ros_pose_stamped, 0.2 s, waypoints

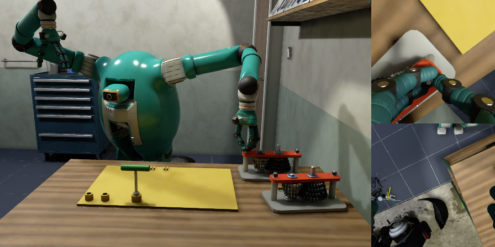R 314 -198 402, 0 0 -100, 0 100 0, 126, tips 0 -75 146, 12 74 147, -12 74 147. L 162 608 113, 0 0 -100, -35 -94 0, 0, tips 0 8 146, 12 -3 145, -12 -13 146. Base. Camera 1348 932 507, -87 -42 -24, -44 90 1
right_pose: {position: {x: 0.3145, y: -0.1982, z: 0.4015}, orientation: {x: 0.000, y: 1.000, z: 0.001, w: 0.000}}
right_gripper: {position: 0.1261}
right_thumb: {thumb_x: 0.0000, thumb_y: -0.0749, thumb_z: 0.1456}
right_index: {index_x: 0.0115, index_y: 0.0736, index_z: 0.1467}
right_middle: {middle_x: -0.0115, middle_y: 0.0736, middle_z: 0.1467}
left_pose: {position: {x: 0.1620, y: 0.6083, z: 0.1135}, orientation: {x: 0.984, y: -0.179, z: -0.001, w: 0.001}}
left_gripper: {position: 0.0000}
left_thumb: {thumb_x: 0.0000, thumb_y: 0.0080, thumb_z: 0.1456}
left_index: {index_x: 0.0115, index_y: -0.0031, index_z: 0.1449}
left_middle: {middle_x: -0.0115, middle_y: -0.0126, middle_z: 0.1461}
base: {forward: 0.0000, left: 0.0000, turn_left: 0.000}

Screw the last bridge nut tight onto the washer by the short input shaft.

right_pose: {position: {x: 0.3146, y: -0.1974, z: 0.4013}, orientation: {x: 0.000, y: 1.000, z: 0.001, w: 0.001}}
left_pose: {position: {x: 0.1589, y: 0.6107, z: 0.1136}, orientation: {x: 0.874, y: -0.486, z: -0.001, w: 0.001}}
left_gripper: {position: 0.0069}
left_thumb: {thumb_x: 0.0000, thumb_y: 0.0140, thumb_z: 0.1445}
left_index: {index_x: 0.0115, index_y: -0.0142, index_z: 0.1458}
left_middle: {middle_x: -0.0115, middle_y: -0.0147, middle_z: 0.1461}
base: {forward: -0.0003, left: 0.0003, turn_left: 0.001}
